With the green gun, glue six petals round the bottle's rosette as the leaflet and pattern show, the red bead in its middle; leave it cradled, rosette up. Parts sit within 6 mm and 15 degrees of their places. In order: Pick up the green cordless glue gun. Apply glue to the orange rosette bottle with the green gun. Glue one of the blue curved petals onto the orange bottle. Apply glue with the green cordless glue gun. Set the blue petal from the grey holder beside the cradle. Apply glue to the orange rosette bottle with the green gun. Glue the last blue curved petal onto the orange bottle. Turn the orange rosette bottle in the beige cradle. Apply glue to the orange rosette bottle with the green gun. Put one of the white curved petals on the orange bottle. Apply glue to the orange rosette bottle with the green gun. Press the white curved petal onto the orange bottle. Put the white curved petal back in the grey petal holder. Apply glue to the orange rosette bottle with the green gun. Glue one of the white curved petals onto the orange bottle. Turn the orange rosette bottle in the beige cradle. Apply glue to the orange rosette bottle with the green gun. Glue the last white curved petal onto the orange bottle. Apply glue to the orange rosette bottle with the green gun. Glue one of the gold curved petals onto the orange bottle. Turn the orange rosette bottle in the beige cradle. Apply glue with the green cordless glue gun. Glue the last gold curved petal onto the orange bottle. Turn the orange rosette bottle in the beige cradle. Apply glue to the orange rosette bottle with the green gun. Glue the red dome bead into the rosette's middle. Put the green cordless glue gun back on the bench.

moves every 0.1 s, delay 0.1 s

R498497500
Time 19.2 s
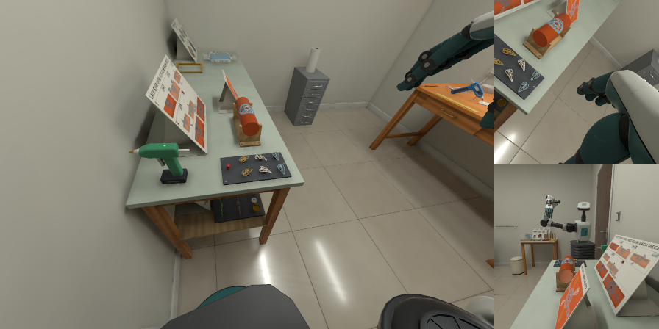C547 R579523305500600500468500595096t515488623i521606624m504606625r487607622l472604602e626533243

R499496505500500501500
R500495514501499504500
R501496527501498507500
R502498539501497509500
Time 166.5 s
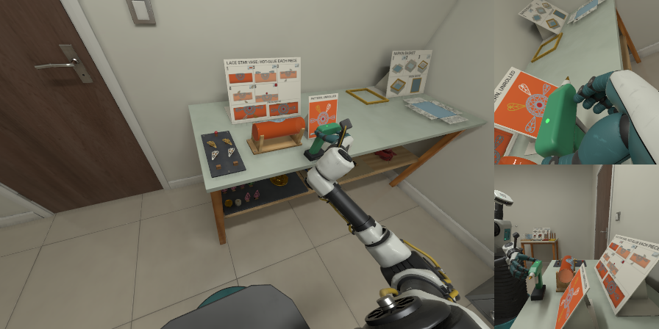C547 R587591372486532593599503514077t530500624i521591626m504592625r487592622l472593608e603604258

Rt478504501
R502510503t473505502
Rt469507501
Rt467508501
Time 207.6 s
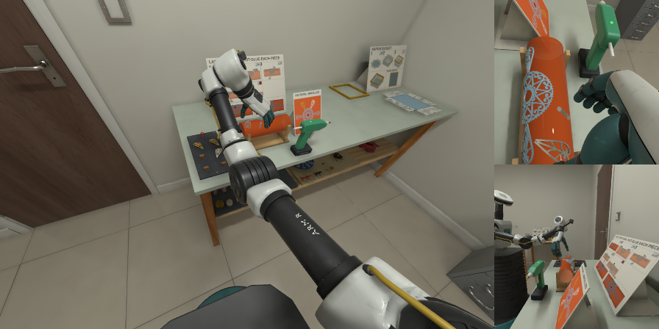C547 R519585387491593536599512493077t515500624i521592625m504592625r488593622l472593607e511575304

R534487482522503500500t500502500i500499500l501498501
R537486478523503501500
R542484475524502501500l500499501
R550483472525501501500i500501500l500501500
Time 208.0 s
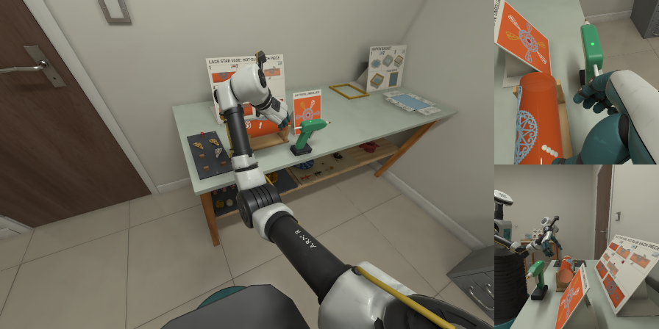C547 R532580381492578563599515495073t515503624i521591625m504592625r488593622l473592608e516593297

R557487472527500500500
R560500478527497498500
R559515485525494496500
R555528493521492495500
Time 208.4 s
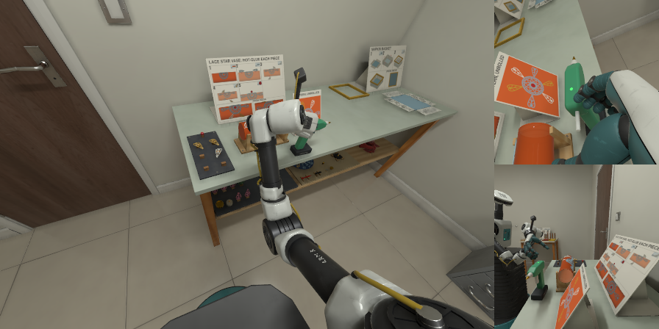C547 R555577373491550586599514503074t515503624i521592625m504592625r488593622l473593608e534612287

R549536498516492494500
R539538503509494495500
R528533506504496496500
R515524507
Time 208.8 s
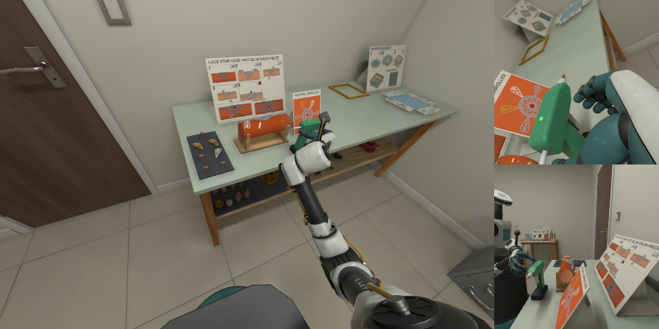C547 R572590373484534593599506514074t515503624i521592625m504592625r488593622l473593608e573621266

R506515506
R501506503
hold
hold
